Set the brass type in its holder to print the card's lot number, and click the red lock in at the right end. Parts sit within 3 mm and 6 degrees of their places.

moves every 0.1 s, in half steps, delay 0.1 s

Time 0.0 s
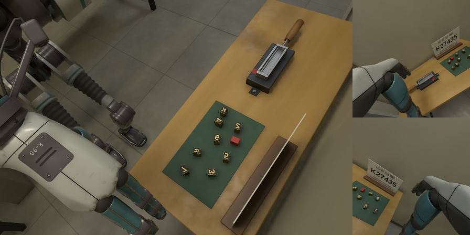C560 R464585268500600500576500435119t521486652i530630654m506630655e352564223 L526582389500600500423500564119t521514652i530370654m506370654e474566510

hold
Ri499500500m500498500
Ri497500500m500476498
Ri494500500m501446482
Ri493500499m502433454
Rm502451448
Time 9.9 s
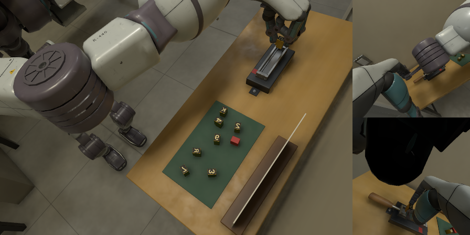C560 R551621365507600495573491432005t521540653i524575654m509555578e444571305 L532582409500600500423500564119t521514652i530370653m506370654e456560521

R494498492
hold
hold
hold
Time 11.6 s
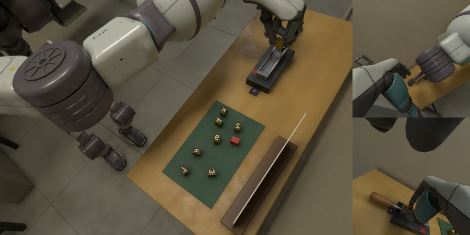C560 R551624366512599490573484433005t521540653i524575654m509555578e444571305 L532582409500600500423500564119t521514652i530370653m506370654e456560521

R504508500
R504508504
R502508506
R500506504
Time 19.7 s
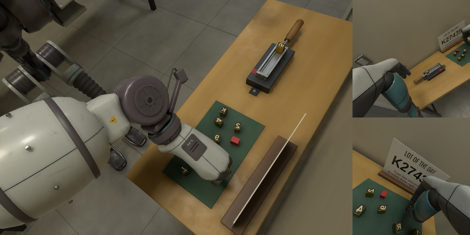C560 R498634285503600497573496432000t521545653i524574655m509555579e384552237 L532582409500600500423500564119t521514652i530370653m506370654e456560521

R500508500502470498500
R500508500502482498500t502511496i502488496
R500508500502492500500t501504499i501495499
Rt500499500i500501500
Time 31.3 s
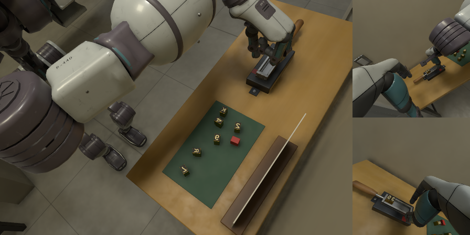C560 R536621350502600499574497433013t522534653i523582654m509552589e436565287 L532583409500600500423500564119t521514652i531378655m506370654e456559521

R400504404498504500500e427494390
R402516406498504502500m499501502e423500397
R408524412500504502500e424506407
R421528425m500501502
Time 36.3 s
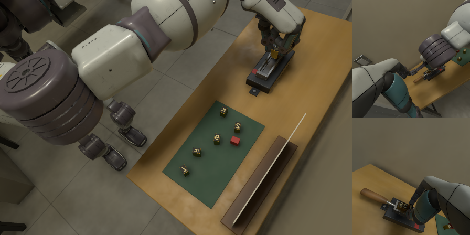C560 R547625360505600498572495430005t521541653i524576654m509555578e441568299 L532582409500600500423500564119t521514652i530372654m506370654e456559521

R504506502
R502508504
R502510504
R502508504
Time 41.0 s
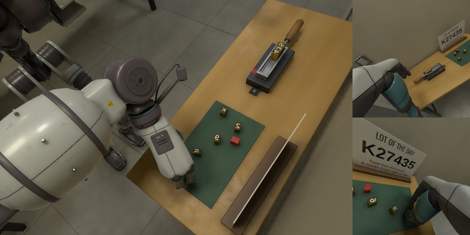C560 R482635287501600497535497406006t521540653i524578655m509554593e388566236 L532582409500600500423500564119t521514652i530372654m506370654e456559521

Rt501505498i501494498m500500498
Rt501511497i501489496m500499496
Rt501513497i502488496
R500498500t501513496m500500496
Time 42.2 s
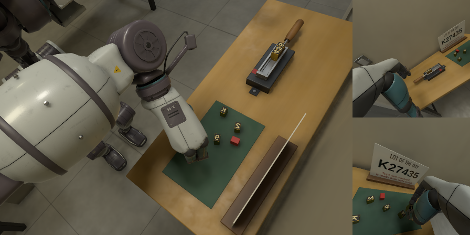C560 R492623298502600497541497409004t521541652i524576654m509554581e396558242 L532582409500600500423500564119t521514652i530372654m506370654e456559521

R588478599500482498500e585490577
R586492599500482498500e581500577
R588498599500482498500t502512497m500502499e577506579
R588502599500482498500e573510582
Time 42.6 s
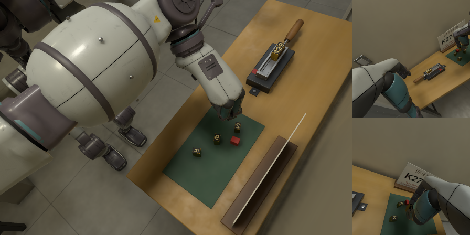C560 R510620318501600497552497415004t521541652i524576654m509555580e413556258 L532582409500600501423500564119t521514652i530372654m506370654e456559521

R590502601500482498500e567510584
R590500601500482496500e561508586
R586500597500482496500e558510589
R580500589502484496500e549512583
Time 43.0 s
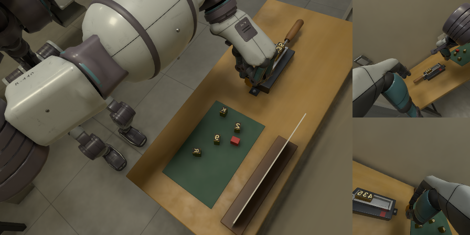C560 R529620339502600497563497422005t522541653i524576654m509556579e429558277 L532582409500600501423500564119t521514652i530372654m506370654e456559521

R569500576502486498500e541520572
R556500559500488498500e535540554
R539498540500492496500e522536535
R521502523
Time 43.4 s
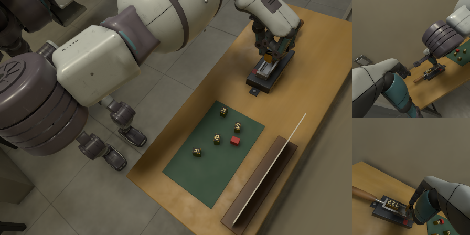C560 R542620354502600497570497428005t522541653i524576654m509556579e438562293 L532582409500600500423500564119t521514652i530372654m506370654e456559521

R511500509
hold
hold
hold
hold
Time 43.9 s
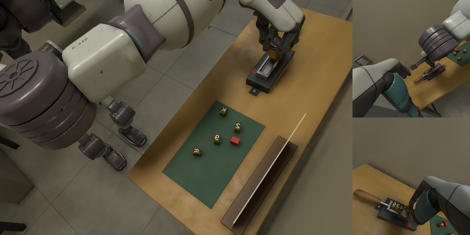C560 R544620356503600497570496429005t522541653i524576654m509556579e440565296 L532582409500600500423500564119t521514652i530372654m506370654e456559521

R502514504502496500500
R504526508502494502500
R504526506
R504518502500498500500
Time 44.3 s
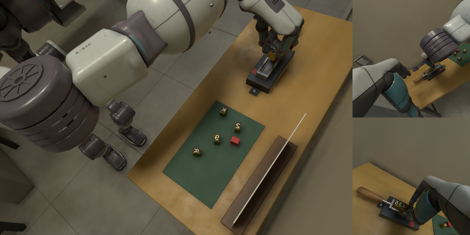C560 R545623357503600499572497431005t522541653i524576654m509556579e440567296 L532582409500600500423500564119t521514652i530372654m506370654e456559521

R504512500
R504510498
R502508502
R502508504
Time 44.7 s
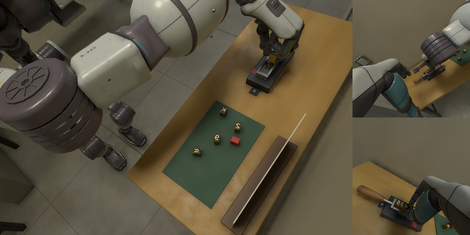C560 R546626357503600498572497431005t522541653i524576654m509556579e441569296 L532582409500600500423500564119t521514652i530372654m506370654e456559521

R502508504
R502506502
R500504502
hold
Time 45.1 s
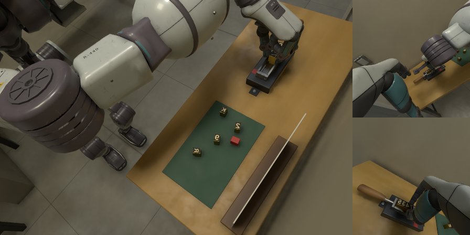C560 R546627358503600498572497431005t522541653i524576654m509556579e441570297 L532582409500600500423500564119t521514652i530372654m506370654e456559521

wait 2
Rt501506498i501494498
R500500500t500499500i500499500
Ri500501500
hold
Rt500499500i500501500
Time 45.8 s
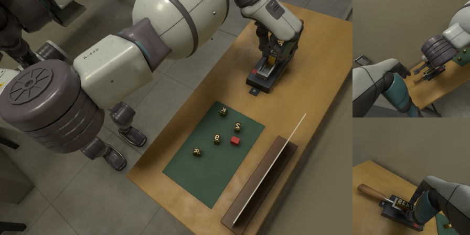C560 R546628358503600498572497431008t521539653i524578655m509556579e441570296 L532582409500600500423500564119t521514652i530372654m506370654e456559521

R500496500
R496482494t500497500i499503500e496484494
R489468485500496500500e489474481
R469468456500490500500i500502500m500500501e470476440
R449478425500482500500t500498500m500501504e452488401
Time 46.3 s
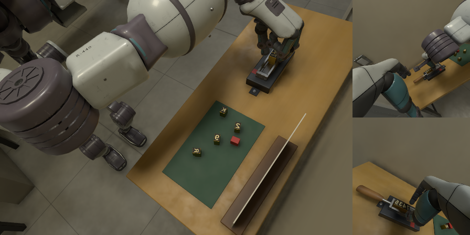C560 R544623356503600498574497433012t521537653i523581655m509556579e440568295 L533583409500600500423500564119t521514652i530372654m506370654e456559521

R431490396502476500500m500498509e428496366
R423498383502472500500t500498500i500501500m500499507e411500357
R418508379500472502500e399512358
R419516385500472502500m500499505e396518372
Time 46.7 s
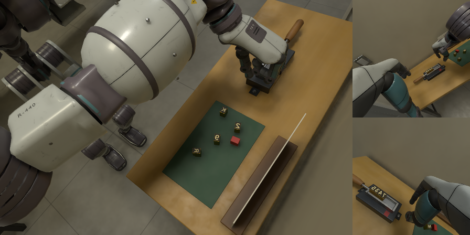C560 R530621334504600499584496446013t521535653i523581655m509555587e426566270 L532582409500600500424500564119t521514652i530372654m506370654e456558521

R430528400502476502500e403524394
R445530417502480502500m500499504e417520419
R460530442500486502500m500500503
R476518465500492500500
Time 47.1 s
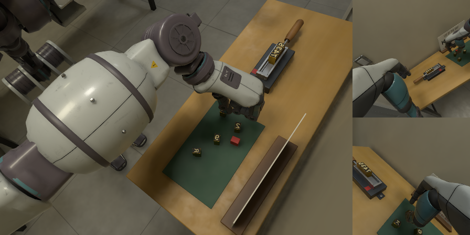C560 R516627315504600499592496461013t521534653i523582655m509554591e407570248 L532582409500600500423500564119t521514652i530372654m506370654e456559521

R491508487
R498504496
R500500500500500502500
hold
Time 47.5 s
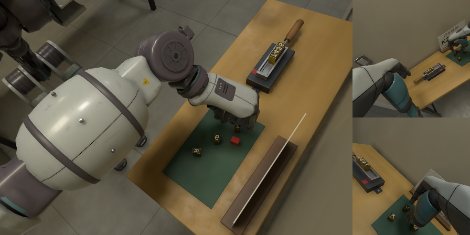C560 R514628312504600499593496463013t521534653i523582655m509554593e402572243 L532582409500600500423500564119t521514652i530372654m506370654e456559521

hold
hold
R508508498500502502500t500502500i500497500
R516518495i500498500m500500499
R514528497500502502500t501506499i501494499m500500497
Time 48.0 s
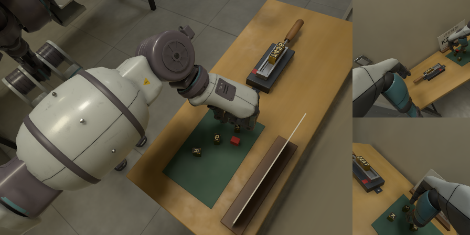C560 R515629312503600500593497463013t521535653i523581655m509554593e402572244 L532582409500600500423500564119t521514652i530372654m506370654e456559521

R506530498t500501500i500499500m499500500
R500524500t500503501i500497501
R498516500i500498501
R500508502t500503500i500495500
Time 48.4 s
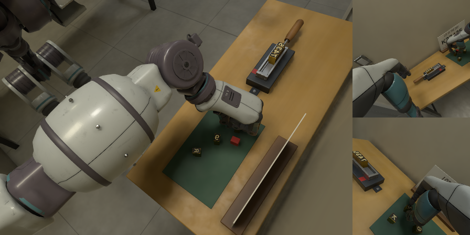C560 R517634311502600500592498462008t521538653i524578655m508554592e403575244 L532582409500600500423500564119t521514652i530372654m506370654e456559521

R500504502t500505500i501493500e502496502
Rt500505500e502494502
Rt500504500i500498500
R500502500t500504499i501494498m500500499
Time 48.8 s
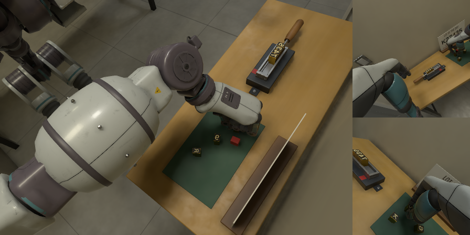C560 R516635312502600500592498462002t521542654i524573656m508554593e404575244 L532582409500600500423500564119t521514652i530372654m506370654e456559521

Rt501509497i502489496m501500496
Rt502513495i503484494
Ri502486495m500500496
R500496500500506500500t501515495i502485495m500500496
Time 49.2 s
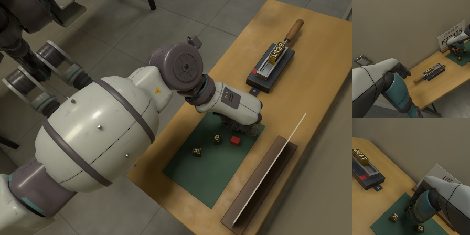C560 R516636312502600500592498462000t522542653i525571655m509554590e404575244 L532582409500600500423500564119t521514652i530372654m506370654e456559521

R500490500500518500500m500500496
R500490500498538500500m500500496
R500494502498560500500e547482543
R502498504498576500500t502515496m500500496
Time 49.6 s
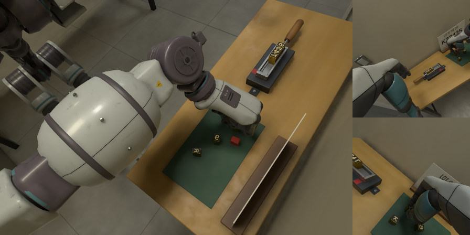C560 R516634311502600499586498450000t521543653i524571655m509554585e406575247 L532582409500600500423500564119t521514652i530372654m506370654e456559521

R502498504498582500500e564490564
R502502502498574500500m500500496
R502500500496562500500e550496555
R500504500496546502500t503514496m500501498e537484546
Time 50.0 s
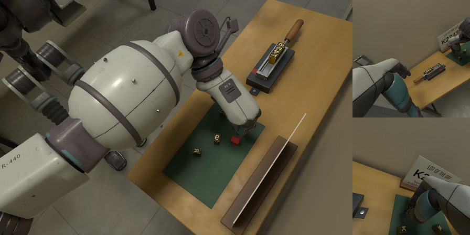C560 R517634312502600499548498412000t521543653i524571655m509554581e418573258 L532582409500600500423500564119t521514652i530372654m506370654e456559521

R500506502498528502500e522472533
R500506502498514500500t501507498i501492498
R500506500t499500500i500500501m500499501
R500504498i500501500
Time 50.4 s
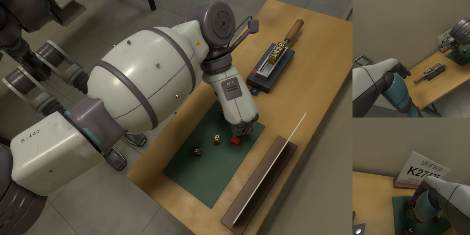C560 R517635312502600497526497404000t521543653i524572655m509555579e423570265 L532582409500600500423500564119t521514652i530372654m506370654e456559521

Rt500499500
Ri500501499
Rt500499500
Rt500496500i499504500
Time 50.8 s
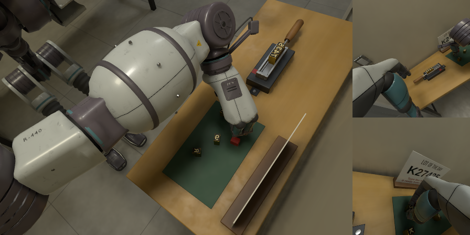C560 R517636312502600497526496403003t521541653i524573655m509554580e423570265 L532582409500600500423500564119t521514652i530372654m506370654e456559521

hold
hold
R500484500t501500500i500502500m500500503
R500466500500496500500t501501500m500500508
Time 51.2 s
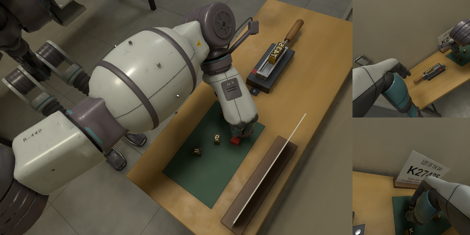C560 R517636312502600497526496403008t520537653i523577655m509554580e423570265 L532582409500600500423500564119t521514652i530372654m506370654e456559521

R498460500500482500500t501498500i500504500m500500508e483468487
R498466498500466500500t500497500i499504500m500500504
R496480496502444500500t500497500m500500503
R496492496502428500500m500500503e442498437
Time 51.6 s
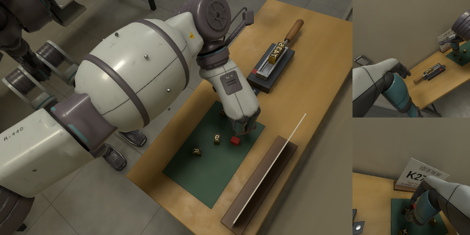C560 R516629312502600496538496407011t521536653i523580655m509554588e420565262 L532582409500600500423500564119t521514652i530372654m506370654e456559521

R496502496502420500500e434506432
R496502496502418500500m500500503
R496498496504418498500m500501503e430516436
R494502496504418498500
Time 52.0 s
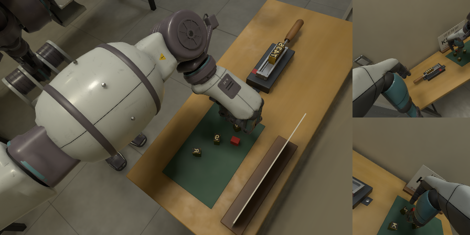C560 R516628311502600498581497441013t521535653i523582655m509554591e408566250 L532582409500600500423500564119t521514652i530372654m506370654e456559521

R496500496504418498500
R498504494504422500500e453534461
R500502494504434500500
R498500498504446500500
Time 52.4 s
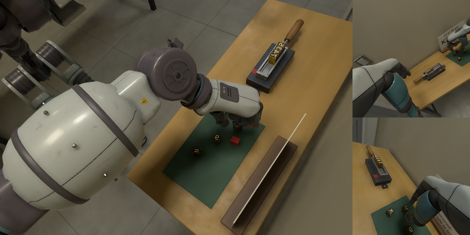C560 R515628311503600500600497495014t521534653i523582655m509555593e396571240 L532582409500600500423500564119t521514652i530372654m506370654e456559521

R500498498504462500500e485514489
R500500498502476500500
R500500500
hold
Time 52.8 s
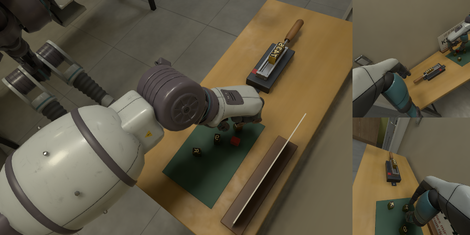C560 R515628310503600501597497524014t521534653i523582655m509555593e393574237 L532582409500600500423500564119t521514652i530372654m506370654e456559521

R500502500502500500500
hold
hold
hold
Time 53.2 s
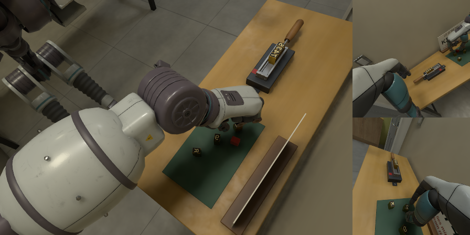C560 R515628310503600502597497526014t521534653i523582655m509555593e393575237 L532582409500600500423500564119t521514652i530372654m506370654e456559521

hold
R508510505498500500500
R517520511496498502500
R515528511
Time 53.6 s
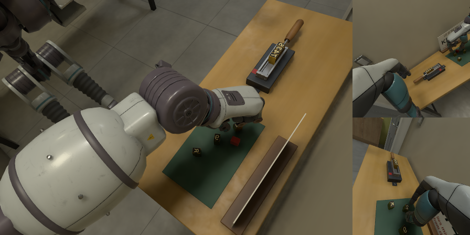C560 R516629311503600501597497526014t521534653i523582655m509555593e394575238 L532582409500600500423500564119t521514652i530372654m506370654e456559521

R506530506t500502500i500496500
R500524498t500505500i501493500
R498516498t500505500i501493500
Rt500505500i501492500
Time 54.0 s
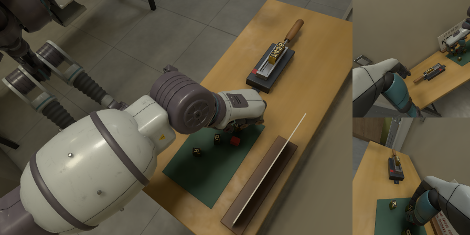C560 R517635312502600501596498526008t521537653i523577656m509555593e396578239 L532582409500600500423500564119t521514652i530372654m506370654e456559521

R500506500t500501500i500496499
Rt501506498i501492497m500500498
Rt501511496i502487495m500499496
Rt502515495i503485495
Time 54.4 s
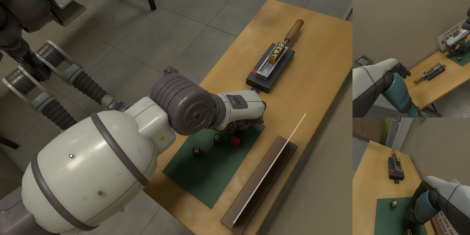C560 R517636312502600500596498526006t521538653i524575655m509555592e396578239 L532582409500600500423500564119t521514652i530372654m506370654e456559521

Rm500500496
R500498500m500500496
R500488500m500500496
R502476502m500500496
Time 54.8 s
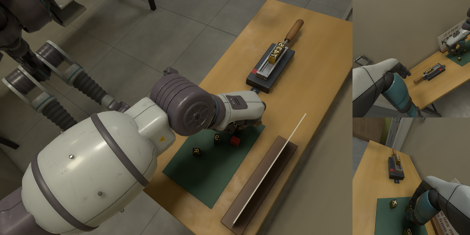C560 R517636312502600501596498526005t521540653i525574655m509554587e396578239 L532582409500600500423500564119t521514652i530372654m506370654e456559521

R507464510500508500500e504472506
R513458523500518500500t502513497m500500496e521462519
R529454552500536500500e547450541
R545456577500554500500m500500496e574446568
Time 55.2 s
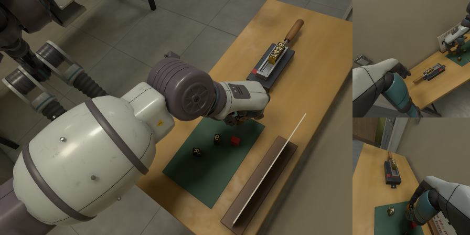C560 R519628315502600501598498518005t521539653i525574655m509554582e398574240 L532582409500600500423500564119t521514652i530372654m506370654e456559521

R558458597498566498500e598438598
R563468606498574498500m500501498e610448621
R563480606498576498500
R560494600496572498500e609504642
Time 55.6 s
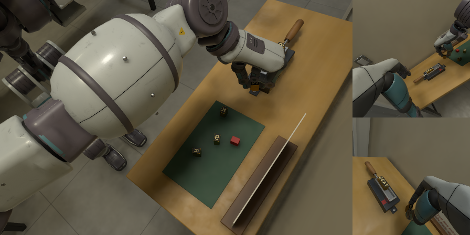C560 R531620335502600501595498470005t521539653i525574655m509555579e416563259 L532582409500600501423500564119t521514652i530372654m506370654e456559521

R551496587496560498500e592516633
R540502570498548498500
R527500546498534498500
R514500529498522498500
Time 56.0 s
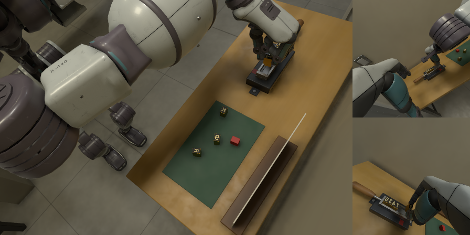C560 R541620351503600499575497434005t521539653i525574655m509555579e435564285 L533583409500600500423499564119t521514652i530372654m506370654e456559521

R507500512
hold
hold
hold
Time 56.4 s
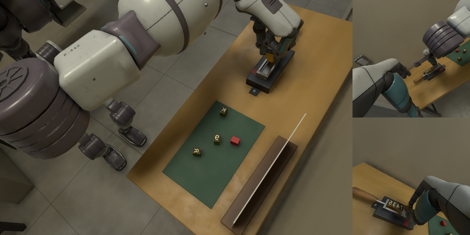C560 R542620353503600498571496430005t521539653i525574655m509555579e438564292 L532582409500600500423500564119t521514652i530372654m506370654e456559521

hold
R502512504500502504500
R504524506502504508500
R504526504
R504518500
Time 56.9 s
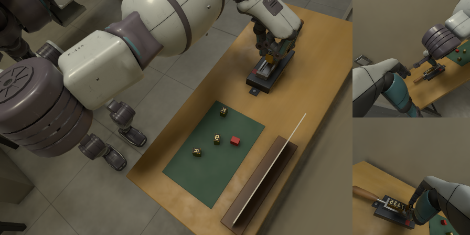C560 R542622354501600499570499429005t521539653i525574655m509555579e439566294 L532582409500600500423500564119t521514652i530372654m506370654e456559521

R504510498
R504508500
R504508502t503514496m500501500
R504508504
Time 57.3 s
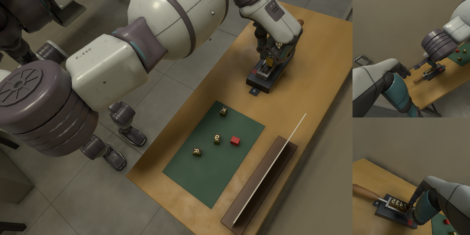C560 R543625354500600499570499428005t521539653i525574655m509555579e440568294 L532582409500600500423500564119t521514652i530372654m506370654e456559521

R502508504
R500506504
R500506504e500498502
Re498494500
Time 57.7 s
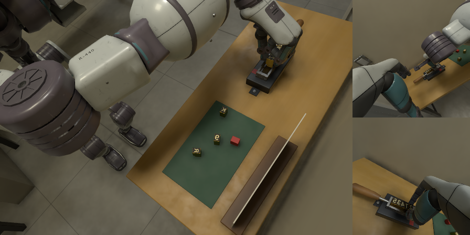C560 R544627354500600499570499428005t522540653i525574655m509556579e440569295 L532582409500600500423500564119t521514652i530372654m506370654e456559521

hold
hold
R500500500t502507498i501493498
Rt500499500i500499500
Ri500501500
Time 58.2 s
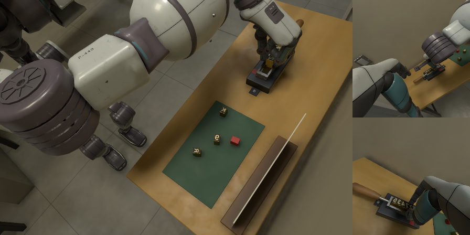C560 R544627354500600499570499428006t522540653i525575655m509556579e440568295 L532582409500600500423500564119t521514652i530372654m506370654e456559521

hold
Rt500499500i500501500
R500496500
R498482498500496500500t500495500i499505500m500500501
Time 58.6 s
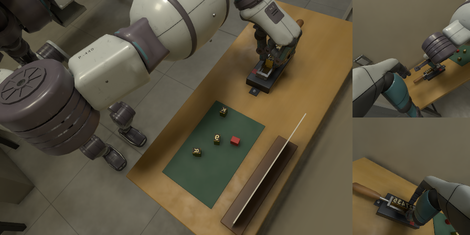C560 R544627355500600499570499428008t521538653i525577655m509556579e440568295 L532582409500600500423500564119t521514652i530372654m506370654e456559521

R492468493500490500500i498507499m500499506
R477468479500472500500i499505499m500498509
R464478464500450500500t501500500i499502499m500498509e452492405
R451490451502432498500t500501500i500499500m500498505e432504374
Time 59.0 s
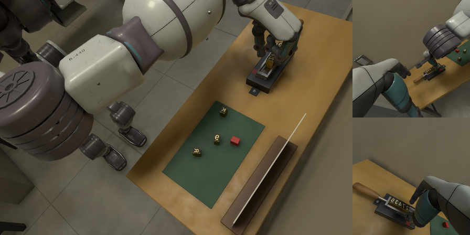C560 R542623353500600499576499435015t521533653i523583655m509555584e438566290 L533583409500600500423500564119t521514652i530372654m506370654e456559521

R442496443504422498500m500499504e417516363
R438502442504418500500m500500503e412528369
R440500442502416500500e411534383
R438506444504416500500m500501502e413548397
